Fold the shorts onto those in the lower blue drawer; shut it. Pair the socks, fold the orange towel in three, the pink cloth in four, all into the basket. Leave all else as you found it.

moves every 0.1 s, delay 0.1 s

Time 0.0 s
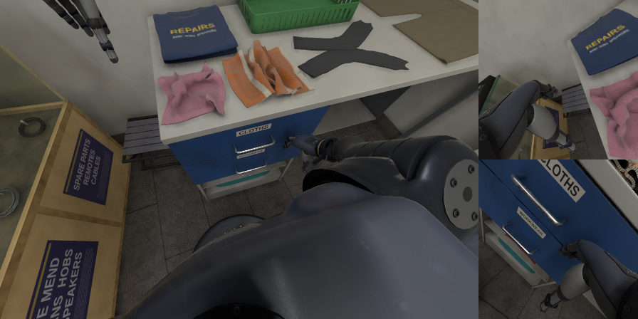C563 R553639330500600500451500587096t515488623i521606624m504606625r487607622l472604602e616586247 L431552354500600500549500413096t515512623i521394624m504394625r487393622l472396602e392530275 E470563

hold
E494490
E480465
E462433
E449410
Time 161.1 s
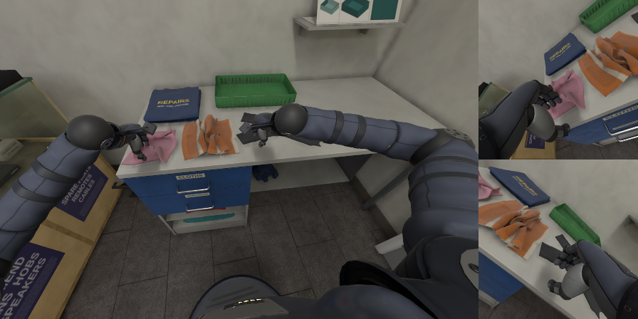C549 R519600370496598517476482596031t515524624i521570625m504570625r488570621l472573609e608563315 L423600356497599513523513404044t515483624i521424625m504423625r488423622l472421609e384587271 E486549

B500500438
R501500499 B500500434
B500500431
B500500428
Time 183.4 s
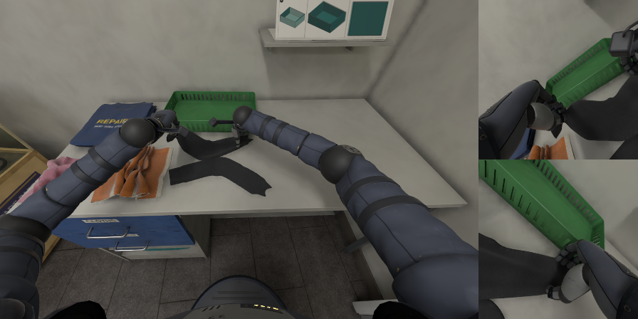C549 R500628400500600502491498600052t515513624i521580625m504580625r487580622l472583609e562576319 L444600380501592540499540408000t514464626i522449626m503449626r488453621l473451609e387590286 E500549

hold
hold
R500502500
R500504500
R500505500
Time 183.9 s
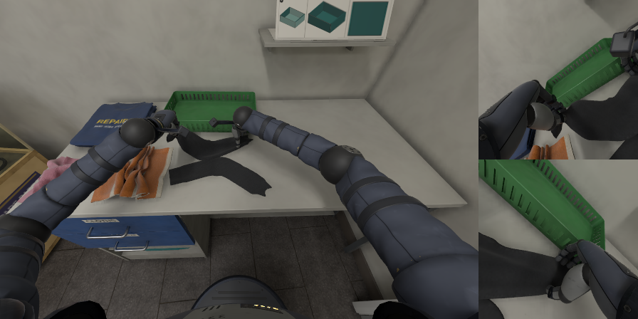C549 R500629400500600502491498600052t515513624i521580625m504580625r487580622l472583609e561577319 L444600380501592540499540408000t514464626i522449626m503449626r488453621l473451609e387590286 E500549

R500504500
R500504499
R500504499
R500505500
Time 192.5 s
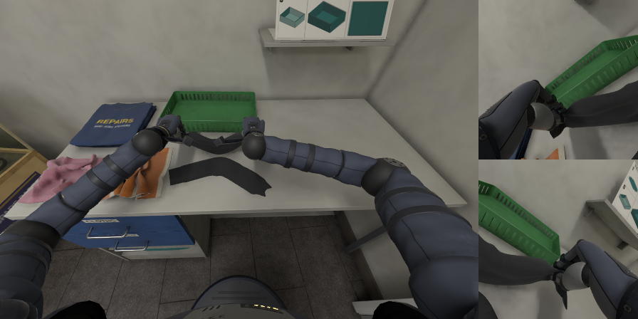C549 R510611384503586551504449586000t515538625i522551626m503548626r487547622l472549609e585582312 L445611388503586552495552415000t514463626i522449626m503449626r488453621l473451609e389597282 E500549

R501513476505502500500 L500513481505502500500
R501511473505502499500 L500511479504502500500
R501510474504502499500 L499510479504501500500
R501511475503502500500e501510494 L500511479503502500500
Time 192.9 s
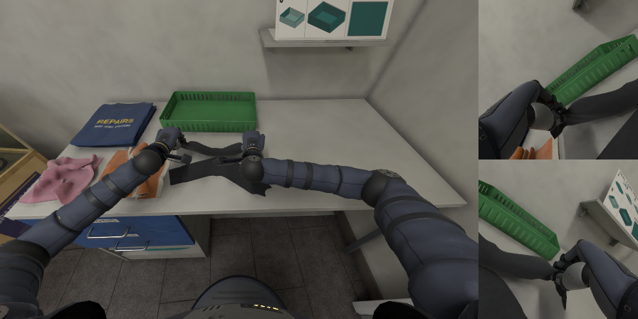C549 R511617372505582558506442581000t515538625i522551626m503548626r487547622l472549609e586588308 L445617378505581558492558419000t514463626i522449626m503449626r488453621l473451609e386600273 E500549

R501511474503502500500e501509495 L500510478503502500500
R501510474503502500500e500510494 L499510477503502500500
R501509474502502499500 L499510477502501499500
R501508474 L500509477502501499500
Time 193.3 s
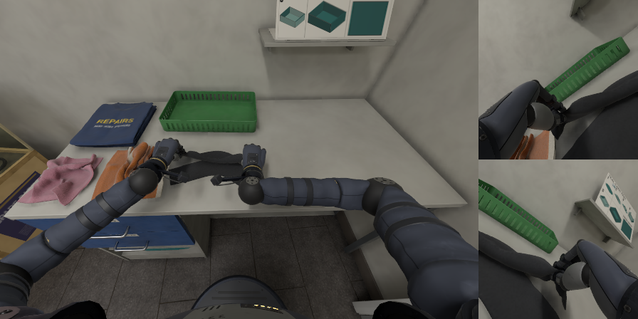C549 R511621360507579561508439579000t515539625i522551626m503548626r487547622l472549609e586593305 L445621368507579561491561422000t514463626i522449626m503449626r488453621l473451609e383602263 E500549

R500510474501501500500 L500509477501501500500e493499480
R501509475 L500509477501501500500e493497481
R500509475500501500500 L500509477500501500500
R500508476 L501508477
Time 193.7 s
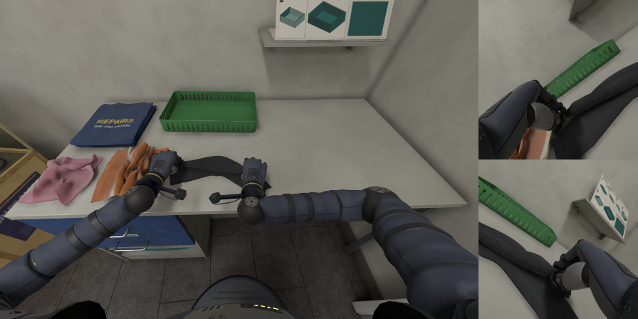C549 R511624350508579561509438578000t515539625i522551626m503548626r487547622l472549609e586598302 L445624359508578562490562422000t514463626i522449626m503449626r488453621l473451609e380601254 E500549

R500507480500501500500e497506496 L500507480500501500500
R501505485 L500506485
R500503491 L500504491
hold
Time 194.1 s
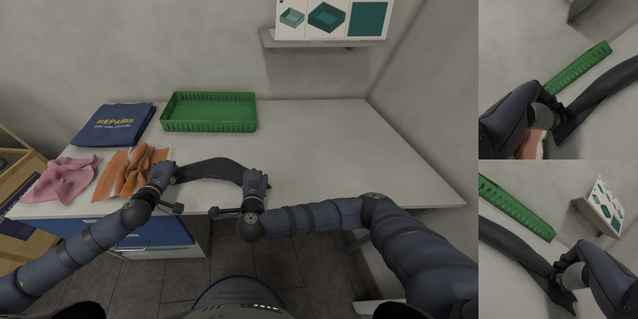C549 R511627344508579561510438578000t515539625i522552626m503548626r487547622l472549609e586600300 L445627352508578562489562423000t514463626i522449626m503449626r488453621l473451609e379601248 E500549

hold
R500500500 L500500500
hold
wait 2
R499500500500502500500 L501500500500499500500
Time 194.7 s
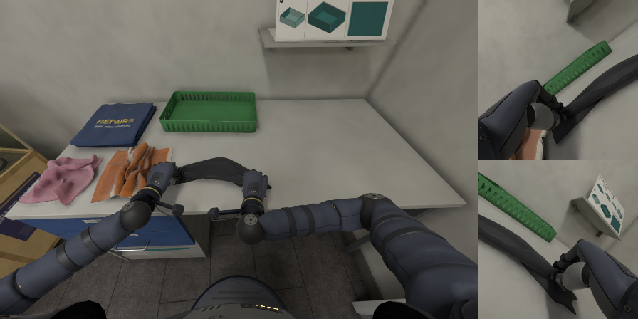C549 R511627343508579561510438578000t515539625i522552626m503548626r487547622l472549609e585600300 L445627352508578562489562422000t514463626i522449626m503449626r488453621l473451609e379601248 E500549

R498500501500504500500 L502500501500497500500
R498500502501505499500 L502499502500496500500
R497500503501506499500e487510498 L503499502500495500500
R496500503501508500500 L504499502501494500500
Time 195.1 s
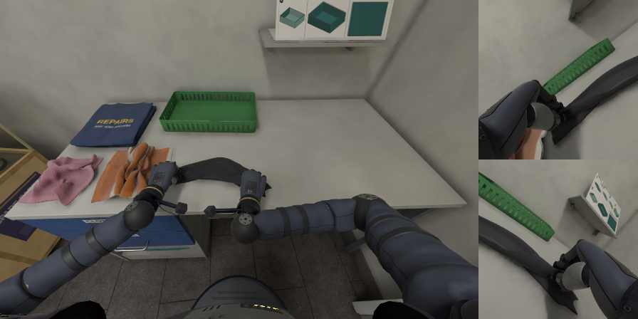C549 R510627344513578561515438577000t515539625i522551626m503548626r487547622l472549609e581603300 L445627353505578562494562422000t514463626i522449626m503449626r488453621l473451609e382604249 E500549

R496500503501509500500e482512495 L503499502501493501500
R496499503501508500500e482512494 L503500502501493500500
R496499502501508500500e483511494 L504500501501493500500
R496500503501508500500e482512493 L504500501501493500500
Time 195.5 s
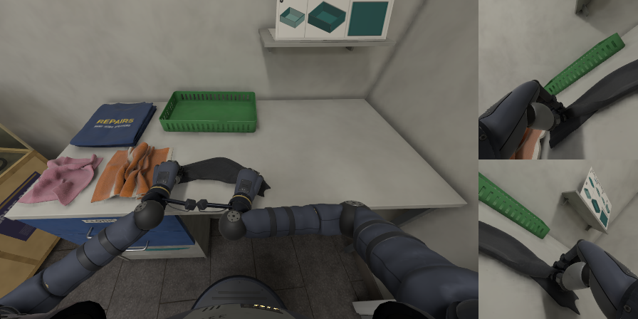C549 R509626346522577559526437573000t515539625i522551626m503548626r487547622l472549609e573608298 L447626354497577563503564423000t514463626i522449626m503449626r488453621l473451609e388611249 E500549

R496500503501507499500e484514490 L503499502501494500500
R498500502501506499500e487512490 L502500502500496500500
R498500501501504500500 L502500502500497500500
Re495504495
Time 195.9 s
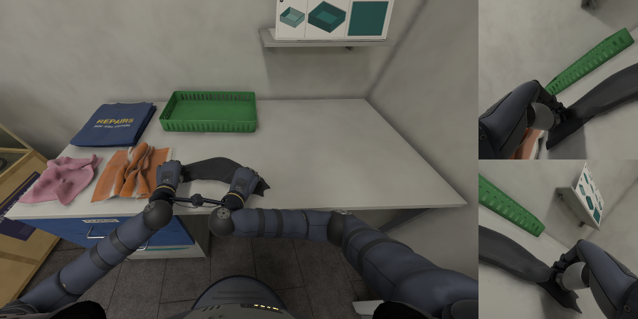C549 R508626346527577558532436570000t515539625i522551626m503548626r487547622l472549609e567613295 L448626354493577563508564423000t514463626i522449626m503449626r488453621l473451609e393615250 E500549

R500499500500501500500
hold
R500500500
Rt505540478i496476488m503488493
Rt503528486i498486493m502496495r500506500l499505501 Lt502485495i499506498m501501498r499494501l498495501
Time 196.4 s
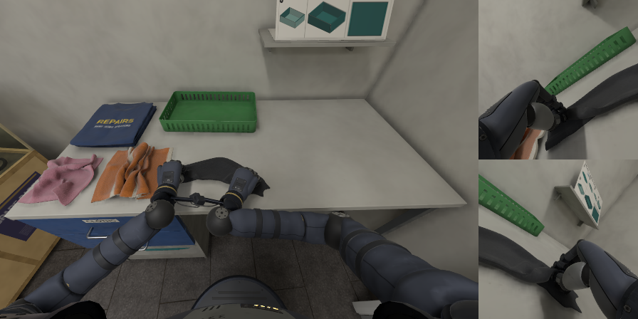C549 R508626346528577558532436570000t515539625i522552626m503548626r487547622l472549609e566613294 L448627354493577564508564423000t514463626i522449626m503449626r488453621l473451609e393615250 E500549

Rt501504497i499504499m501510499r500513501l498513501 Lt502501498i499490501m500488500r499486501l498485501
Rt500486500i499515500m500517499r500516500l499520501 Lt501512499i499483500m500484499r500483501l500479500
Rt499482501i497517499m501519500r500517500l501517499 Lt501515499i499482500m500487499r500482500l501486499
Rt500482501i498515499r500511499l502509499 Lt500512500i500486499m500491499r501489499l501493499
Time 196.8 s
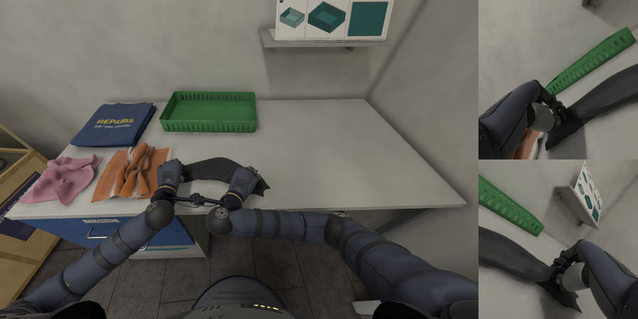C549 R508626346528577558532436570013t515534624i522561626m503561625r487562622l470566611e566613294 L448627354493577564508564423016t515469624i521439627m504436626r487438623l472433610e393615250 E500549

Rt500493500i499506499m501506500l502504499 Lt500504500i500494499m500495500l501496500
Rt500499500i500501500m500501500 Li500499499
Rm500499500 Ll500498500
hold
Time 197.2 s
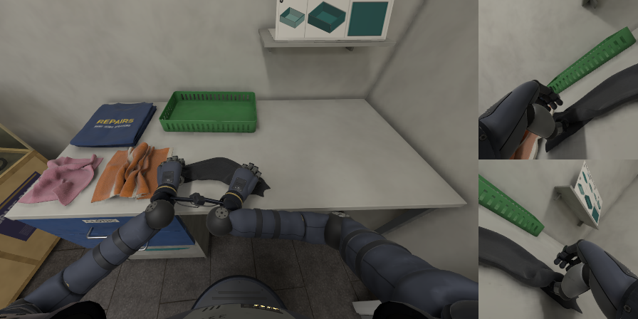C549 R508626346528577558532436570031t515524624i521570625m504570625r487570621l473572609e566613294 L448627354493577564508564423031t515476624i521430625m504430625r488430621l472428609e393615250 E500549

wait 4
Rt500499500
hold
hold
R500500496499498501500 L499499495499501500500
R500500490497497502500e506506492 L498499490497502500500
R501499485496495502500e508507490 L497499485495504500500
R501498481495493502500e512504493 L496498481494505499500
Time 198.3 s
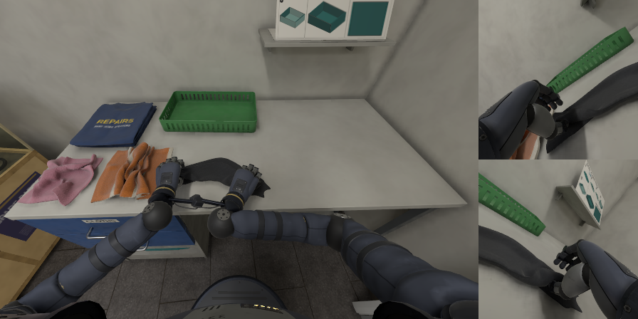C549 R507626343524579556531439573031t515524624i521570625m504570625r487570621l473572609e569615291 L447626351495579561506561421031t515476624i521430625m504430625r488430621l472428609e389612249 E500549

R502496479492491503500 L494496479492506499500
R504494480491491503500 L493493480491507500500
R507489483491490503500 L493489482490506500500
R509485487490490503500 L492485486489506500500
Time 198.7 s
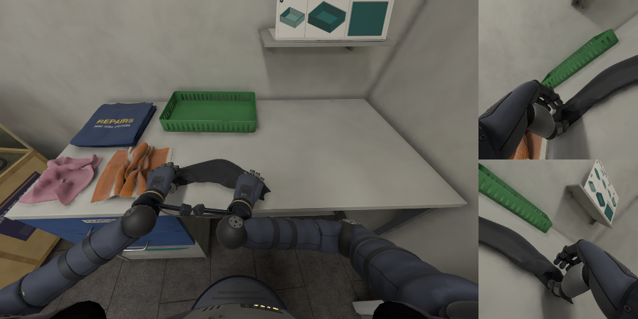C549 R509624334512587548521450584032t515523624i521570625m504570625r487570621l473572609e576615289 L444624341501587550498550413031t515476624i521430625m504430625r488430621l472428609e378600247 E500549

R512482494490491502500 L491481493490507501500
R515480500490491501500 L490480499490508501500
R516480504491492501500e521486507 L490480502491508501500
R517481506493494501500 L491481502492507501500
